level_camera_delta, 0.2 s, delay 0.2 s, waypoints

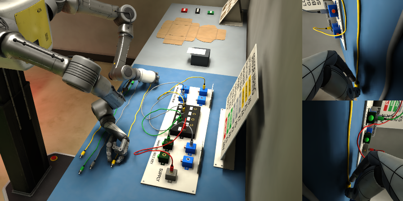R -142 911 898, -21 50 -84, 97 0 -24, 8, tips 16 34 135, 17 68 136, 7 47 80, -11 43 71. L 14 911 1523, 21 50 84, -97 0 25, 7, tips 16 -34 134, 17 -67 136, 7 -47 80, -11 -44 72. Base. Camera 926, 0 57 82, 100 -1 0

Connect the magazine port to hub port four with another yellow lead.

R500507501500500500499t500500500i500500500m501500500r500500500 L500506499500500500501t500500500i500500500m500500500r500500500 B500500500
